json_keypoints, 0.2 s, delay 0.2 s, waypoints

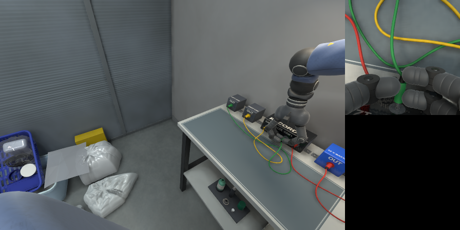R 781 12 30, -9 -14 -99, 17 97 -15, 1, tips 0 -14 159, 15 9 160, -15 10 160. Base. Camera 119 57 523, 58 55 -61, 69 -73 0
{"arm": {"points": [791.6, 28.6, 148.1, 778.8, 2.1, 31.3, 782.4, 22.7, 28.1], "thumb": [0.0, -14.1, 159.0], "index": [15.2, 8.8, 160.4], "middle": [-15.2, 10.3, 160.4]}, "base": [0.0, 0.0, 0.000]}

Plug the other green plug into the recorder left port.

{"arm": {"points": [796.6, 27.9, 147.8, 784.0, 1.8, 30.9, 787.4, 21.3, 27.9], "thumb": [0.0, 7.2, 144.1], "index": [15.2, -8.7, 149.4], "middle": [-15.2, -9.1, 148.7]}, "base": [0.3, -0.1, 0.000]}
